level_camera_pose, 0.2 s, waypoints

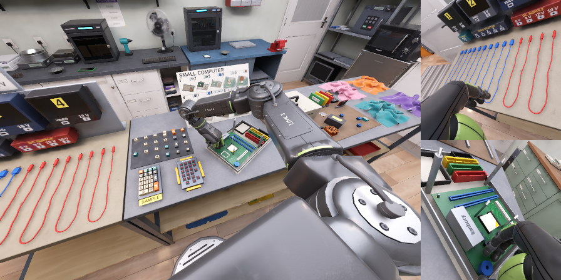R 16 534 448, -1 100 0, 95 1 -32, 27, tips 15 26 124, 24 68 126, 6 68 125, -10 40 66, -22 39 59. L -567 353 -12, 1 100 0, 89 -1 -46, 96, tips 15 12 123, 21 -106 124, 4 -106 125, -13 -107 122, -28 -104 102. Base. Head -28 48. Camera 572, 0 74 67, 100 0 0
R504633362499600500595501468027t500500500i500500500m500500500r500500500l500500500 L358588247501600500589499454096t500500500i500500500m500500500r500500500l500500500 B500500500 E500500

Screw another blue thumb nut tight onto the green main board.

R504634362500600500595501470027i500501500l501500500
